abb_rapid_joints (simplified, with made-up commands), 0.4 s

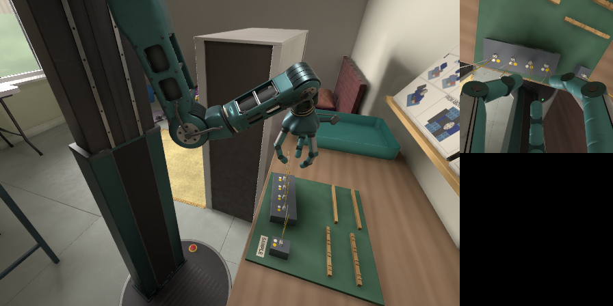R joints -37 8 112 30 -94 130, 349 263 214, 7 -3 -100, 10 -99 4, 43, tips 0 -31 153, 25 15 152, -25 15 152. Torso joints 843. Base. Camera 485 -271 572, -47 68 -55, 82 58 2
MoveAbsJ [-37.3,8.4,111.8,29.9,-94.4,129.7], v10, fine, tool0;
g_MoveTo 43.0;
Set_thumb [0.0,-30.6,152.7];
Set_index [25.4,14.7,152.4];
Set_middle [-25.5,14.7,152.4];
Set_torso [843.2];
Set_base [0.0,0.0,0.0];

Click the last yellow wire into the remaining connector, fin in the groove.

MoveAbsJ [-35.3,11.3,113.4,31.0,-99.4,130.6], v80, fine, tool0;
g_MoveTo 50.2;
Set_thumb [0.0,-33.6,152.7];
Set_index [28.5,16.8,152.4];
Set_middle [-29.0,16.8,152.3];
Set_base [0.1,0.0,0.0];
